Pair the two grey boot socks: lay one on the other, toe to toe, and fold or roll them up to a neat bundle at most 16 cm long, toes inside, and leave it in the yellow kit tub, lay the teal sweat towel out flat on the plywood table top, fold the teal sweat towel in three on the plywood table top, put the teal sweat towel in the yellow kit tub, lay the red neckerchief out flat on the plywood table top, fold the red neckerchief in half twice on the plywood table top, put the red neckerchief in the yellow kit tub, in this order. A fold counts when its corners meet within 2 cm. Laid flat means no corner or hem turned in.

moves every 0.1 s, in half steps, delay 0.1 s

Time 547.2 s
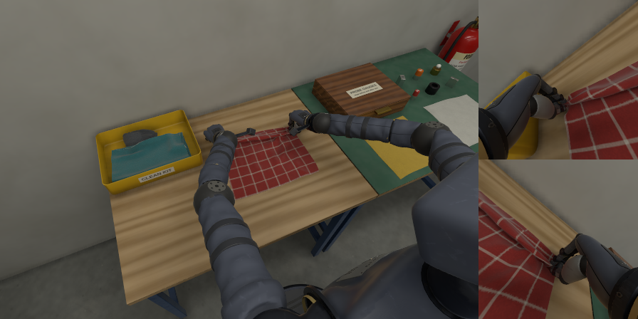C554 R553714443492598520462479590000t515533624i523545624m505544624r490543556l478542551e630644370 L477714427491598519539521410000t516462625i524450626m505454625r490457556l478458551e483640322

R505500487 L505502487 B507500499
R512500485 L510500486 B509500498
R515500481 L513500483 B511500497
R514502477 L513500481500502500500 B513500497
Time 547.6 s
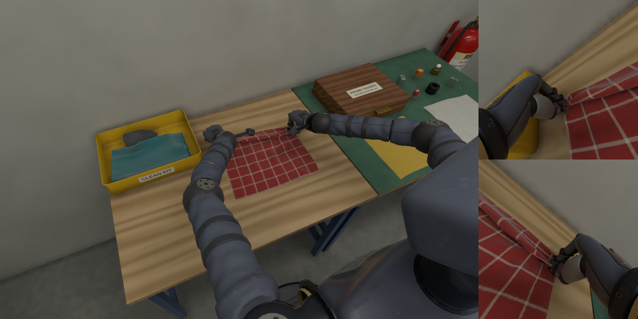C554 R553714443492598520461479590000t515533624i523545624m505544624r490543556l478542551e632645373 L477714427491598519539521410000t516462625i524450626m505454625r490457556l478458551e476638323

R515502475 L514502477 B514500497
R513500474 L513500474 B515500497
R513500472 L513500472 B515500497
R513500472 L513500472e476488490 B516500496
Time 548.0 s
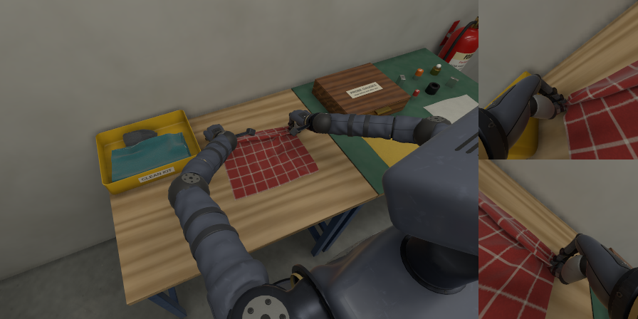C554 R554714443492598520461479590000t515533624i523545624m505544624r490543556l478542551e635645377 L477714427491598520538521410000t516462625i524450626m505454625r490457556l478458551e468637326

R513500472e522494495 L514500470 B516500496
R513500472 L513500472 B516500497
R513500472 L511502472 B516500497
R511500472 L509500471 B515500497
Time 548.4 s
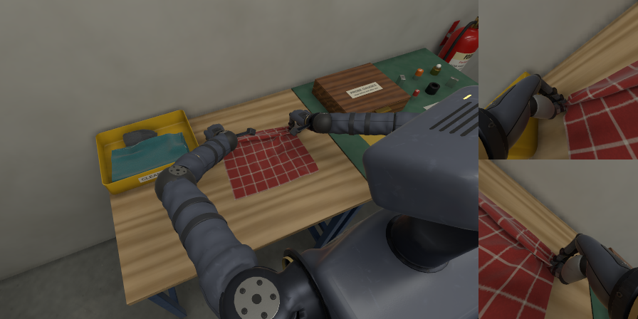C554 R554714443492598520461479590000t515533624i523545624m505544624r490543556l478542551e637645381 L477714428491598520538521410000t516462625i524450626m505454625r490457556l478458551e460635330

R510500476 L511500474 B514500497
R510500476 L510500478 B513500497
R507500479 L509500480 B511500498
R506500483 L507500481 B509500498
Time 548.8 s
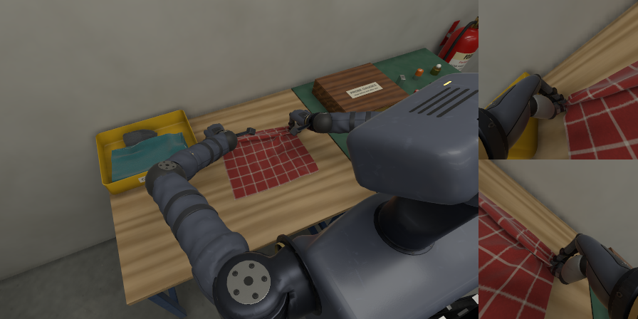C554 R554714444492598520462479590000t515533624i523545624m505544624r490543556l478542551e639645384 L478714428491598520538521410000t516462625i524450626m505454625r490457556l478458551e455635334

R503500486 L504500484 B508500499
R501500490 L501500488 B506500500
R496500493 L498500491 B504500500
hold
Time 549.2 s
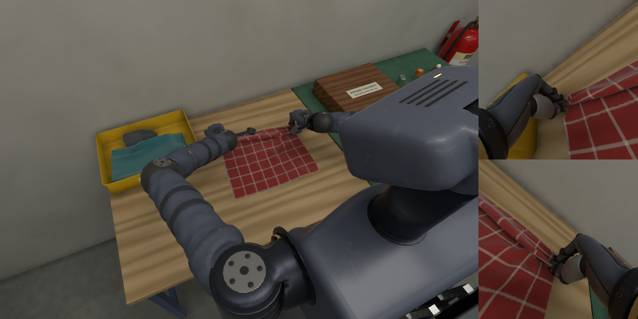C554 R554714444492598519462479590000t515533624i523545624m505544624r490543556l478542551e639645386 L478714428491598519537521410000t516462625i524450626m505454625r490457556l478458551e453635335

R499498498500498500500 L497498497500498500500
hold
R498500500 L499500498
hold
